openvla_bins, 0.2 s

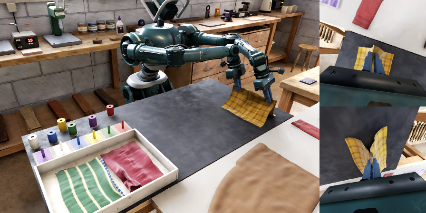R 423 -97 1267, 29 90 34, 72 -43 54, 2. L 537 -33 1159, 37 89 24, -72 45 -53, 8. Base. Camera 651, 2 -87 -50

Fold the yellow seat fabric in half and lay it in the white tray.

130 109 123 134 125 118 0 135 108 126 134 124 120 10 128 128 128
